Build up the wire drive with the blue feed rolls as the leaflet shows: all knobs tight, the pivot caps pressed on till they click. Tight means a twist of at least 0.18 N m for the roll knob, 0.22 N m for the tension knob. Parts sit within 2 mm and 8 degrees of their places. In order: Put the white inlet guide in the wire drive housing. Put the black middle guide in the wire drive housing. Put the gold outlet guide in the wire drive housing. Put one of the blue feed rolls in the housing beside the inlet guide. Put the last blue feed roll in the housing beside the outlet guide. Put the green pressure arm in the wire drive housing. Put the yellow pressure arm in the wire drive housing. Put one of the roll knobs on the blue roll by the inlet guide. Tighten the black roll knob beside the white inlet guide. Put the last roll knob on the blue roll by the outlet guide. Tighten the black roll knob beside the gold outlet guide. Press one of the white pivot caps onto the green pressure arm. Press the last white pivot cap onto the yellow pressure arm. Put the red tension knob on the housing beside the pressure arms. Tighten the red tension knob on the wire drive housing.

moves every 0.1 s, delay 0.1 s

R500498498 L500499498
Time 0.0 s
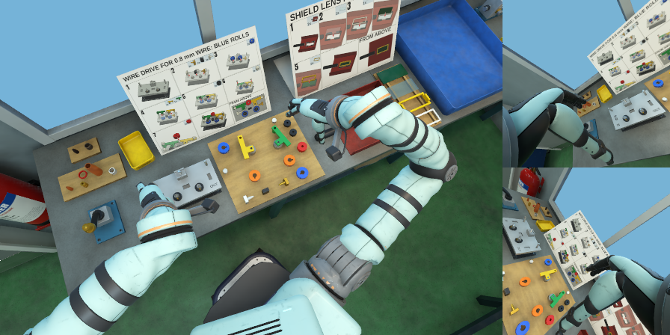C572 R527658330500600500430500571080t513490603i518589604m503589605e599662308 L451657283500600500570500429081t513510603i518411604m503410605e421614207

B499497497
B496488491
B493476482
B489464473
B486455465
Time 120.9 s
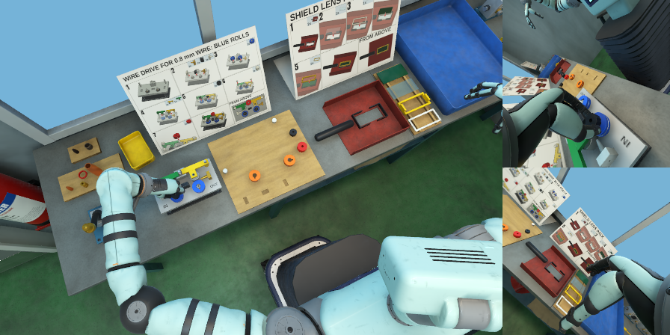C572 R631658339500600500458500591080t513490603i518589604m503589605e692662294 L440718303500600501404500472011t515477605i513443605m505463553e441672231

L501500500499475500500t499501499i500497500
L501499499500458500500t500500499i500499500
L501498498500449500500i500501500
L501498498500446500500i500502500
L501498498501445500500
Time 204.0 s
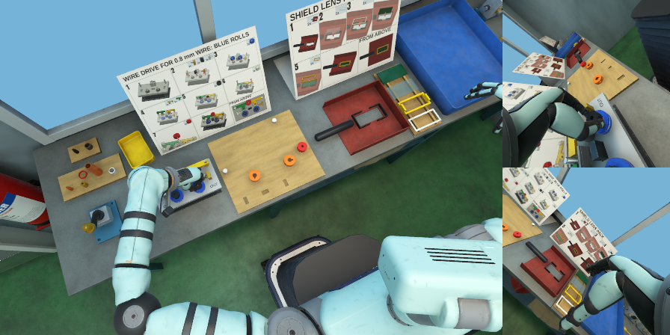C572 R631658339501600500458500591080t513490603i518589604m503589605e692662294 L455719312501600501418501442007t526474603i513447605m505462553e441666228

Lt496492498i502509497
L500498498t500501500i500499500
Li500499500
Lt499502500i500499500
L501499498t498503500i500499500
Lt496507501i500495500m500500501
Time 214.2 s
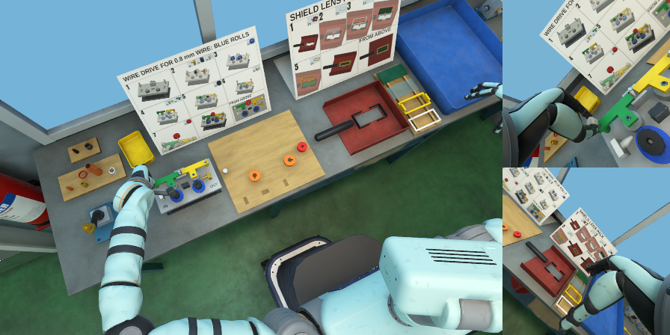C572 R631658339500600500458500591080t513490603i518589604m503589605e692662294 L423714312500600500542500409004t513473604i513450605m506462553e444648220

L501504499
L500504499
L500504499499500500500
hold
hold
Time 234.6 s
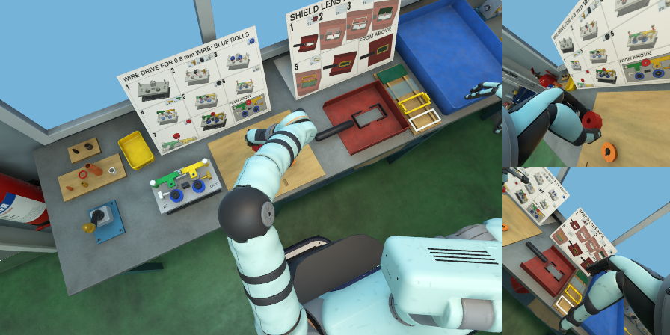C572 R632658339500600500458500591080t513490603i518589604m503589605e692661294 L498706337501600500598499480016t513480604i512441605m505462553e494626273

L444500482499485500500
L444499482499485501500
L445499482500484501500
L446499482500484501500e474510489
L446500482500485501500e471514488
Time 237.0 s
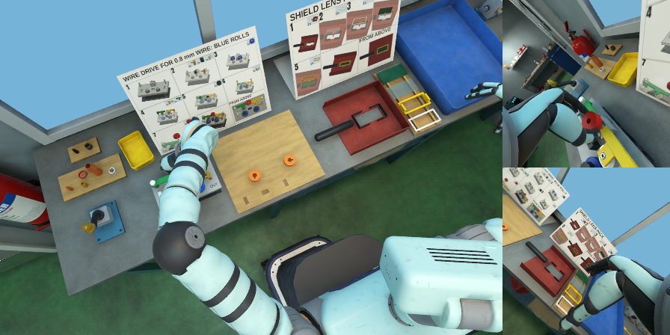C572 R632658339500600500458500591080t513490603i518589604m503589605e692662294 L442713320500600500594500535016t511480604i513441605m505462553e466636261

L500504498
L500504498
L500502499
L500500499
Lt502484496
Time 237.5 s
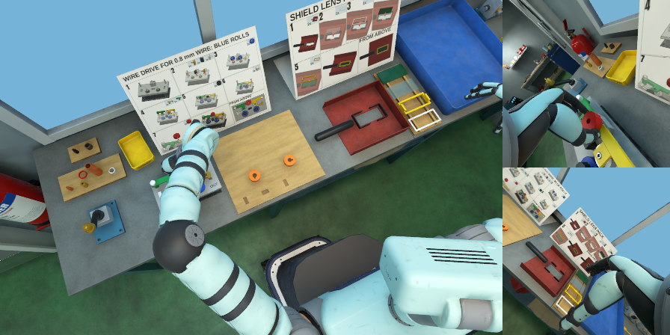C572 R632658339500600500458500591080t513490603i518589604m503589605e692662294 L442715320500600500594500534016t511480604i513441605m505462553e465637261

hold
L500499499500503499500
L500500499500522499500e482506482
L500500499500542500500
L500499498501551500500
L500499498501553500500
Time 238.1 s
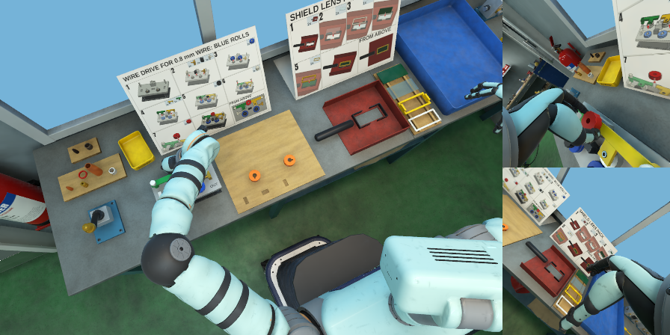C572 R632658339500600500458500591080t513490603i518589604m503589605e692662294 L442715320500600499600500503016t512480604i512441605m505462553e459639253

L500499499501554499500
L500499499501554499500
L500499499501553500500
L500499498501552500500
L500499499501550499500
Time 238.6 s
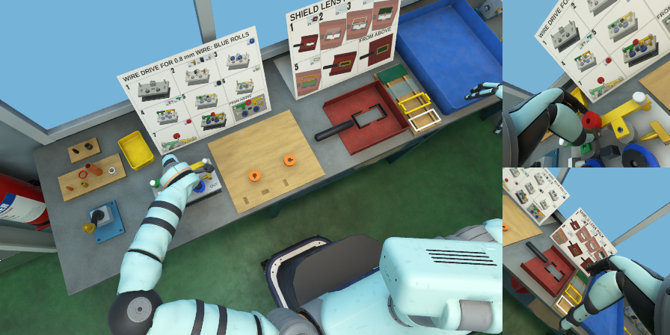C572 R631657339500600500458500591080t513490603i518589604m503589605e692662294 L442715320500600499557499418016t512480604i512441605m505462553e446646231

L499499500501548499500e491525491
L499499499501550500500
L499499499501552499500
L500498499501553499500
L501498500501554499500e503534533
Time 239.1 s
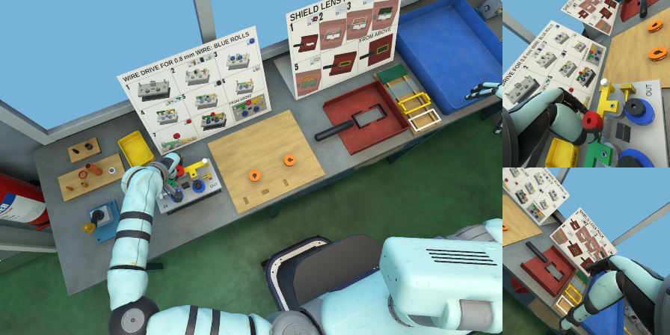C572 R632658339500600500458500591080t513490603i518589604m503589605e692662294 L442715320500600499466499406016t513480604i513442605m505462553e442658229

L501498500501553499500e508539544
L500498499501550499500t500485496i502514497e515535551
L501499499500536500500t500493499i501506499e516523541
L501499499499517500500t500501500i500501500
Lt499502500i500499500
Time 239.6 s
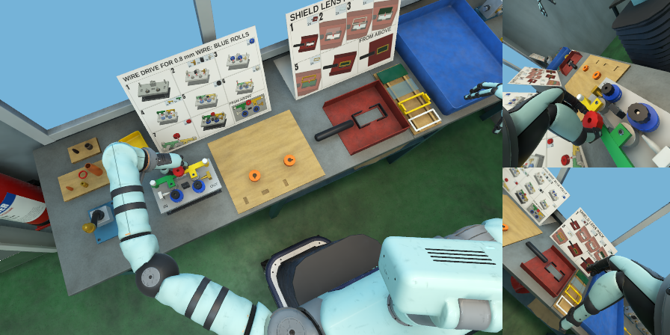C572 R631658339500600500458500591080t513490603i518589604m503589605e692662294 L441715320501600501405501467016t514480604i513441605m505462553e447675249

L501499498500499501500t499502500i500499500e501506501
L500499498500483501500t499502500i500498500e493513483
L500499498500463500500t499503500i500497500
L499499498500451500500
L500498498500447500500
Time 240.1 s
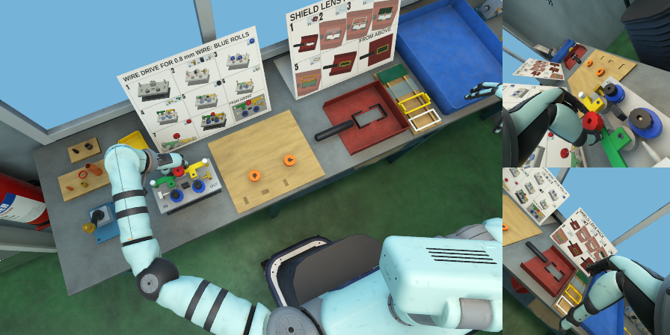C572 R631658339500600500458500591080t513490603i518589604m503589605e692662294 L442715320500600500415500447021t513484605i513439606m505462553e444678242

L501498498501446499500m500501504
L501499499501446499500i500499500m500500505
L501499499501446500500m500500505
L501498499501446500500m500500505
L501498499501446500500m500500504
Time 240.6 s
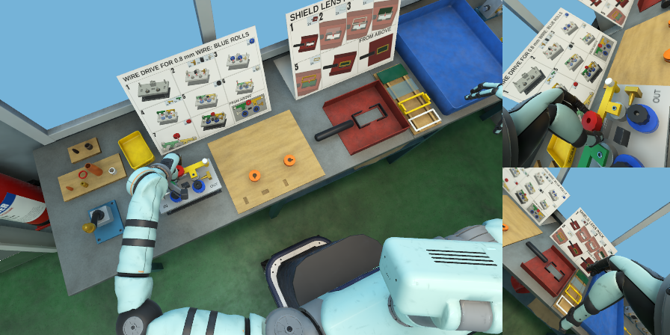C572 R632657339500600500458500591080t513490603i518589604m503589605e692661294 L442715320500600499501499400024t513486605i513437606m505463557e440671224

L500498499500445500500m500501504
L500498500500445501500
L500498500500445501500
L500498499500445501500
L500498499499446501500e517485546
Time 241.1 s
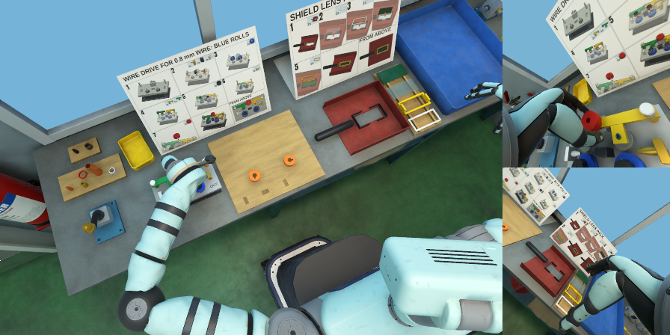C572 R631658339501600500458500591080t513490603i518589604m503589605e692661294 L442715320502600500586498449023t513486605i513436606m505464562e442667235

L500498499499454502500
L500497499499463502500
L500497498499469501500
L500498498499473500500t500497500i500503500e520477527
L500498499499483500500t500495500i500506500
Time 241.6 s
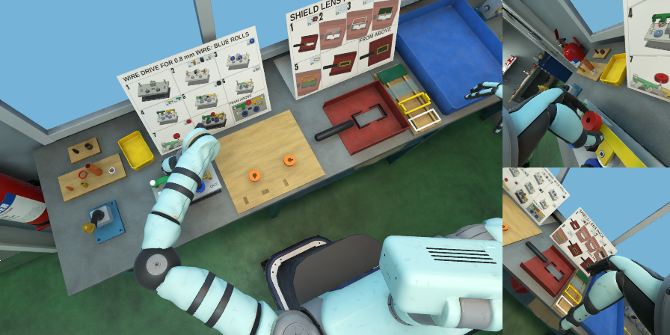C572 R632658339500600500458500591080t513490603i518589604m503589605e692662294 L442715320501600501596499526023t513486605i513436606m505464562e450660253

L499497499500493501500t500495500
Lt499495500i500501500
Lt499495500
Lt500497499i500506499
Lt501491498i501513497m500500498
Lt501486496i502518495m500500497
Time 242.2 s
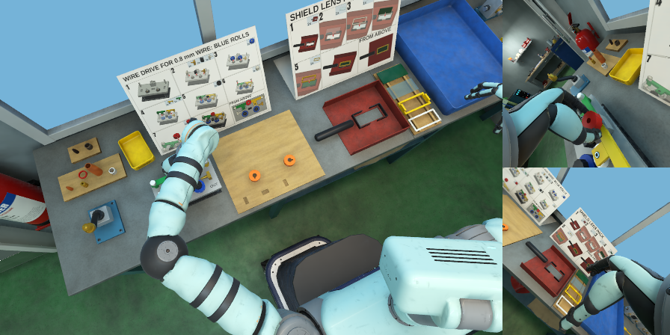C572 R632658339500600500458500591080t513490603i518589604m503589605e692662294 L442715320500600500591500541016t513481605i513439606m505464562e454655257

L500498498500503500500t502484496i503518495
L501498498500521500500m500500497
L500498499500541499500m500500497e481508469
L500499499500551499500t501484496
L500499499501554500500m500500497
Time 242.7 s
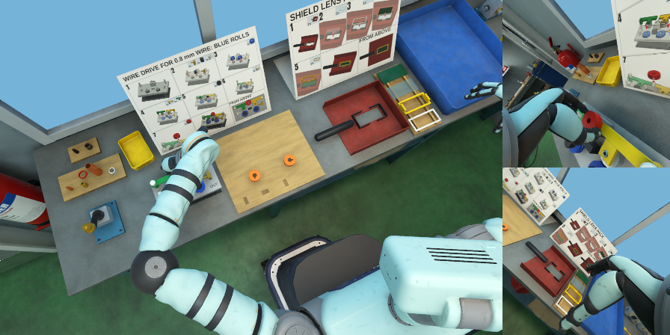C572 R632658339500600500458500591080t513490603i518589604m503589605e692662294 L442715320501600499600499501015t514480604i513441605m505464557e450656250

L500499499501554500500
L500499499501554500500
L501499499501554499500m500499498
L501499499501555499500
L500499499501554499500
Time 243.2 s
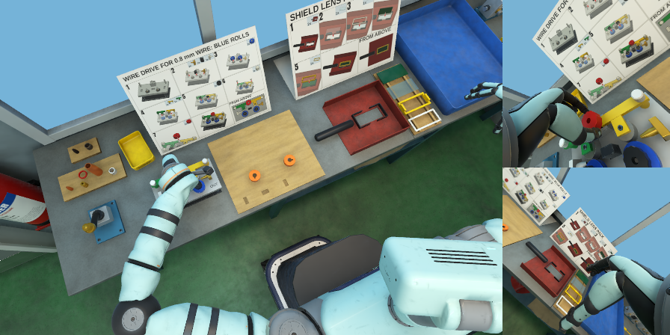C572 R631658339500600500458500591080t513490603i518589604m503589605e692662294 L442715320500600499552499415015t513480604i513441605m505463554e441662229

L500499499501554499500
L500499499501554499500
L500499500500554499500
L501499500500554499500e504517531
L501499499500554499500
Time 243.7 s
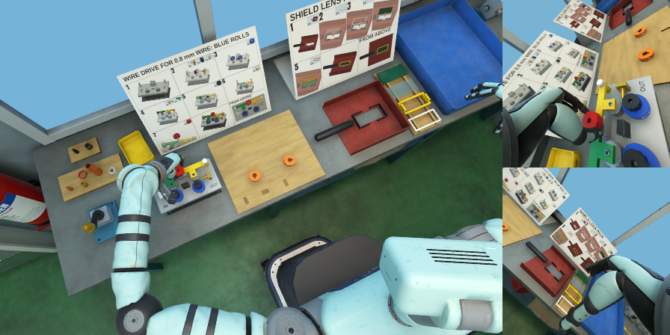C572 R632658339500600500458500591080t513490603i518589604m503589605e692662294 L441715320499600499454499411015t514480605i514441605m505463554e441669227

L501498500500553499500e514519551
L501498499500550499500t500488497i501514497m500499499e520522555
L501499499500533499500t500495499i500505499m500500499
L501499499499515500500t499500500i500499500m500501500e511506522
Lt499501500m500501501
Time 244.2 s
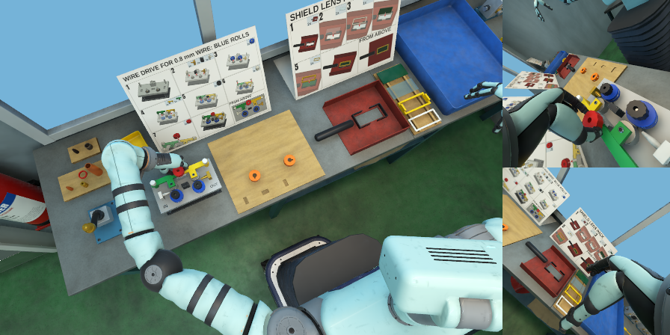C572 R631658339500600500458500591080t513490603i518589604m503589605e692661294 L441715320501600501404501470016t516480605i513440606m505462553e447678249

L501499498t499502500i501499500m500500501
Lt499502500i500498500
Lt499504500i500496500
Li500497500
Lt499503500m500501503
Lt499501500m500500505
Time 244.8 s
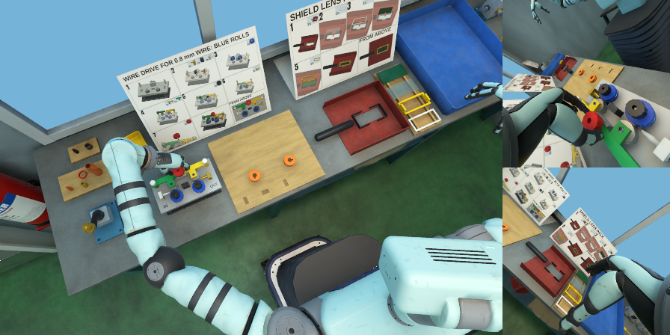C572 R632658339500600500458500591080t513490603i518589604m503589605e692662294 L442715320501600500404501473022t514485605i514436606m505463554e448679251

Li499500500m500501506
L501499499t499500500m500500505
hold
Lm500500502
L501498498
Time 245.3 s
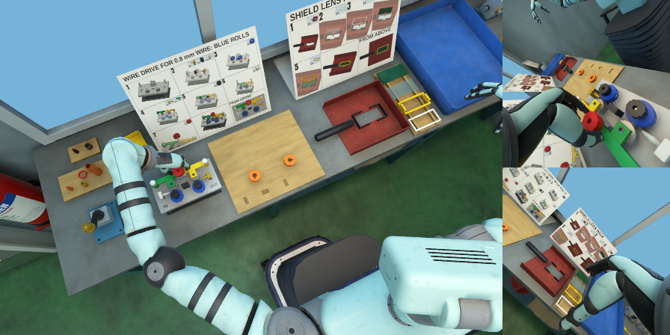C572 R632658339500600500458500591080t513490603i518589604m503589605e692662294 L442715320501600500404501473023t513486605i513436606m505464561e448679251

L501498498500490500500m500500501
L500499498500468500500
L500499498500452500500
L499498498501447500500
L500498498501446500500
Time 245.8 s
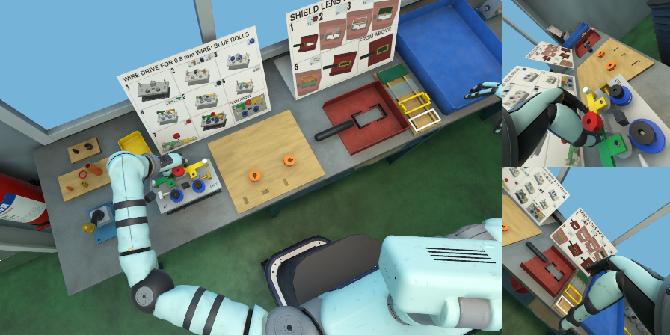C572 R631658339500600500458500591080t513490603i518589604m503589605e692662294 L442715320500600499430499428023t513486605i513436606m505464562e443679239

L501498499501445500500
L501499500501446500500
L502498500501446499500
L502498499501446500500
L501498499501446500500
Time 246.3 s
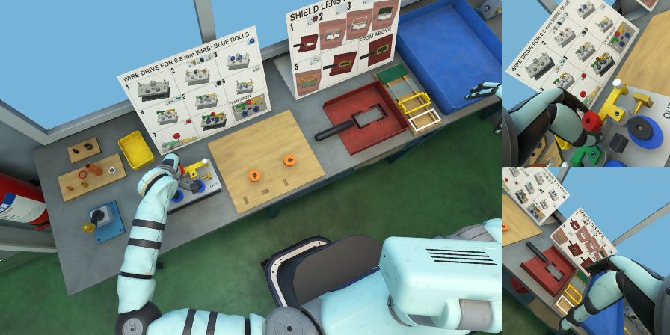C572 R632658339500600500458500591080t513490603i518589604m503589605e692662294 L442715320501600499525498403023t513486605i513436606m505464562e440671224

L500498500501445501500
L500498500500445501500
L500498500500446501500
L500498499499445501500
L501497499499451501500
